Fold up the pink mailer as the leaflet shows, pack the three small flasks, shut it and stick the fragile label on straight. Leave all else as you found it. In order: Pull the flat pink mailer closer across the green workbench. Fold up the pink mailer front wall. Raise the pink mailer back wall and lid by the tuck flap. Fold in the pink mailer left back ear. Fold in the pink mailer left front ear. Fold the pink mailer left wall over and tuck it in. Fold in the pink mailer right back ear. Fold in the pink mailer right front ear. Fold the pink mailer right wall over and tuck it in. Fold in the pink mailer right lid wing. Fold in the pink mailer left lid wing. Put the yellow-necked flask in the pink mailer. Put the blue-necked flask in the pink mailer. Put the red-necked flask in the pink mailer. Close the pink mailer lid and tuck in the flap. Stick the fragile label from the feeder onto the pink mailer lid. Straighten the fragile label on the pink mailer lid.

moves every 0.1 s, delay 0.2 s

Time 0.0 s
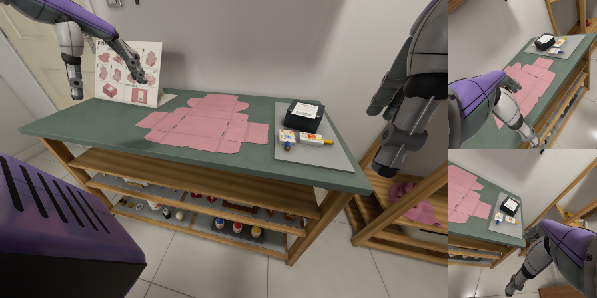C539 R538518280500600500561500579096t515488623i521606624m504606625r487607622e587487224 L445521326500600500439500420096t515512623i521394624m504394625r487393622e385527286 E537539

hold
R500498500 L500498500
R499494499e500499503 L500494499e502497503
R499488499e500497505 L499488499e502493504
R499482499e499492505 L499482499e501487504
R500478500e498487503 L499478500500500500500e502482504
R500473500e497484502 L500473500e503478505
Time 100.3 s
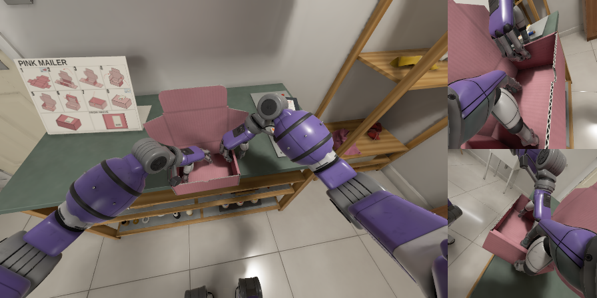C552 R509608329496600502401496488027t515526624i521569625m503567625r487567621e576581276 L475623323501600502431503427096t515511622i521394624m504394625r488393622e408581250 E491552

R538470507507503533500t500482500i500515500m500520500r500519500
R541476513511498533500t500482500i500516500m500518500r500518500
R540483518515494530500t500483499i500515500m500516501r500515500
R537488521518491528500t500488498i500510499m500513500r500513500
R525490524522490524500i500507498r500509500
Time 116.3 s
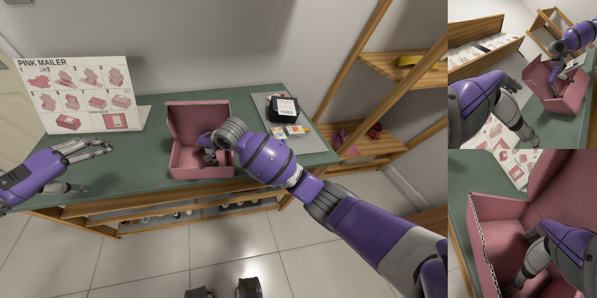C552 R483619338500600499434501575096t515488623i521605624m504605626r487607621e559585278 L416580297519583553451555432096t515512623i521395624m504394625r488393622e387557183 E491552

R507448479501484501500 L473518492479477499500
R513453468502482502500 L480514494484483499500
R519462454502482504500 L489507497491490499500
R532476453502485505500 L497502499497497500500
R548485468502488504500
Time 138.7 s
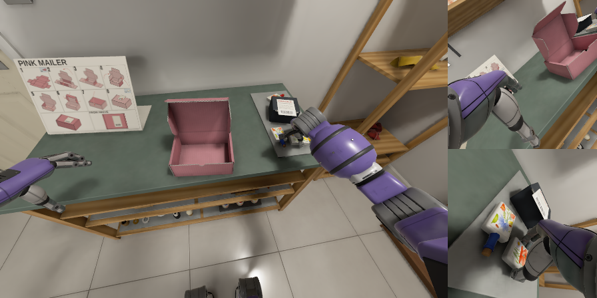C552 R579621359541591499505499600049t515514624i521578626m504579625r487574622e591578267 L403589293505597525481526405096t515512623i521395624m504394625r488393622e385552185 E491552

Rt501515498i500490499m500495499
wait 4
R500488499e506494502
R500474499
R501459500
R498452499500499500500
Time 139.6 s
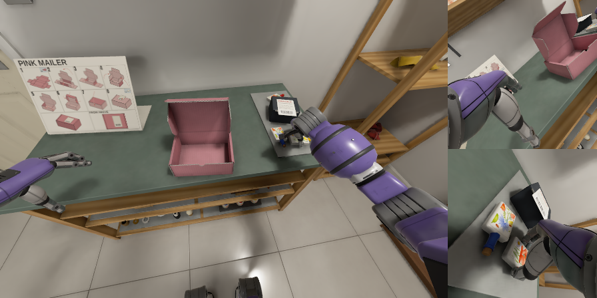C552 R579617359541591499505499600047t516515624i521577626m504578625r487574621e592576268 L403589293505597525481526405096t515512623i521395624m504394625r488393622e385552184 E491552

R491447495500494500500
R480452489499488500500
R465471480499480500500
R452490473499472500500t499515498
R445501468499468500500
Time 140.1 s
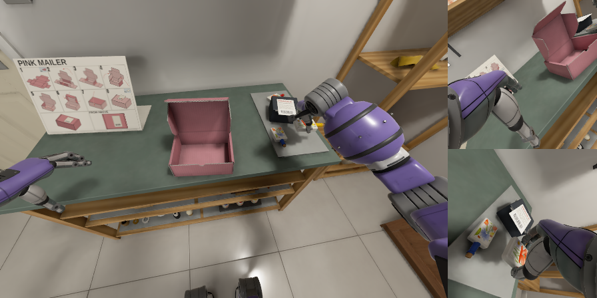C552 R574594356541591503493499600047t516515624i521577626m504578625r487574621e597570269 L403588293505597525481526405096t515512623i521395624m504394625r488393622e385552184 E491552

R445504468500467500500e509499489
R445504468500467500500
R445504468499466500500
R445504469499467501500
R447504470499468501500
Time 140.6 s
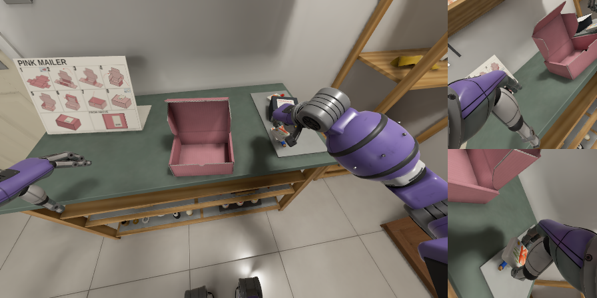C552 R546594341534591525441500581047t515515624i521577626m504578625r487574621e600570265 L403588293505597525481526405096t515512623i521395624m504394625r488393622e385552184 E491552

R451504472499471501500
R461503478500476500500
R477502487500486501500
R490501495499494501500
hold
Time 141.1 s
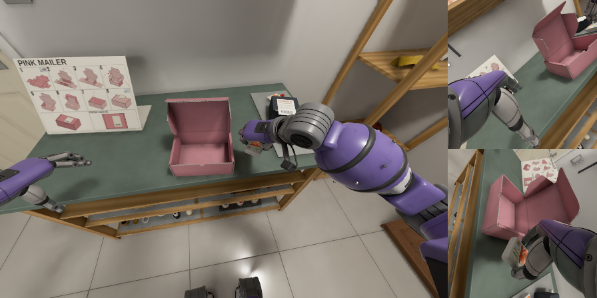C552 R522596328519591538410501543047t515515624i521577626m504578625r487574621e597572266 L403588293505597525481526405096t515512623i521395624m504394625r488393622e385552184 E491552

hold
R483500493
R465501487
R447502487
R439503493
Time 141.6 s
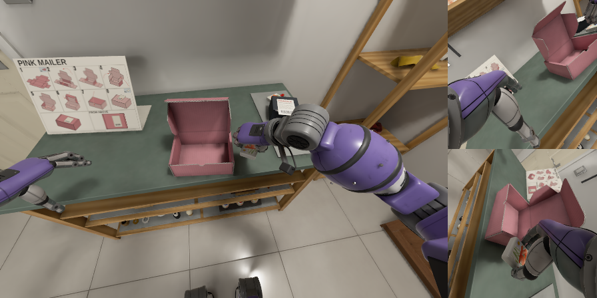C552 R516596326517591537409500541047t515515624i521577626m504578625r487574621e591576269 L403588293505597525481526405096t515512623i521395624m504394625r488393622e384552184 E491552

R433504503
R435507513
R441515519
R447525520
R463536518
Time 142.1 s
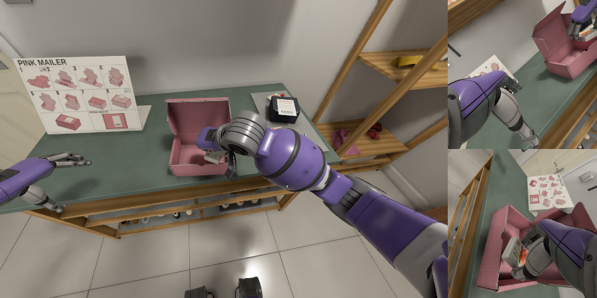C552 R486599328517591537409501541047t515515624i521577626m504578625r487574621e561583280 L403588293505597525481526405096t515512623i521395624m504394625r488393622e385552184 E491552

R477541515
R489536510
R496527505
R500522502
R501519501t499512499i500493499m500497500r500499500
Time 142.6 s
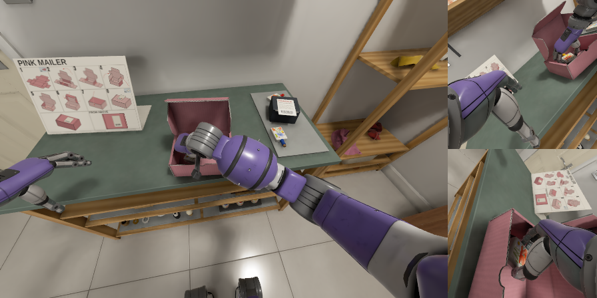C552 R471616335518591537409501541047t515515624i521577626m504578625r487574621e551586279 L403588293505597525481526405096t515512623i521395624m504394625r488393622e385552184 E491552

R501511500t500504500i500498500m500499500
Rt500499500i500501500m500501500r500501500
Ri500502500r500502500
R500502500t500499500i500502500m500502500r500503500
Rt500498500i500503500m500503500r500503500
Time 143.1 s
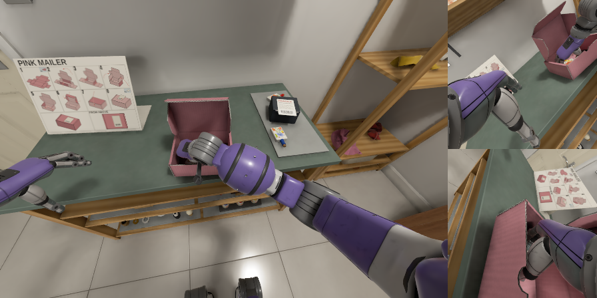C552 R471622336517591537409500541050t515513625i521578626m504579625r487574621e551587277 L403588293505597525481526405096t515512623i521395624m504394625r488393622e384552184 E491552

Rt500496500i500506500m500504500r500506500
Ri501507500r500507500
Rt500499500i501507500
Ri501506500r500503500
Ri501505500
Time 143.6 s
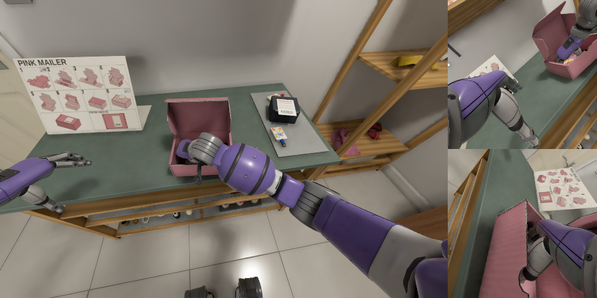C552 R471622336517591537409500541058t515509625i521581625m504583625r487582621e551587277 L403588293505597525481526405096t515512623i521395624m504394625r488393622e385552184 E491552

hold
hold
R504484499
R510465496t500497500i501506500m500503500r500504500
R519450489t500496500i500503500m500504500e518489510
R530449481i499500500
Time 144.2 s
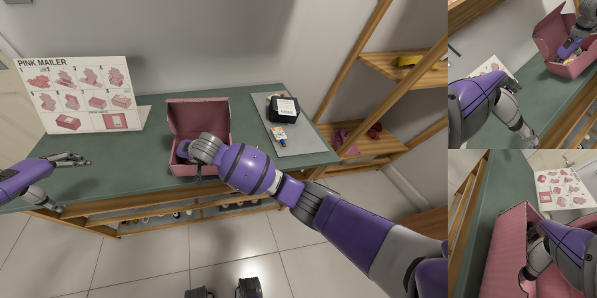C552 R472618335517591537409500541060t515510625i521587625m504583625r487584621e553586278 L403588293505597525481526405096t515512623i521395624m504394625r488393622e385552184 E491552

R542460476t500495500i499502500m500506500r500505500
R553472474
R562485477
R565492484
R569495495
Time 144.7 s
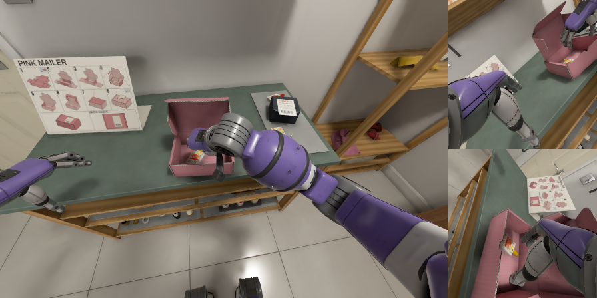C552 R491598324516591538409499541072t515503625i521591625m504591625r487591621e573583276 L403589293505597525481526405096t515512623i521395624m504394625r488393622e385552184 E491552

R568496508
R564496521499496500500
R560496532499491500500
R556496542499486499500
R550496549500482499500
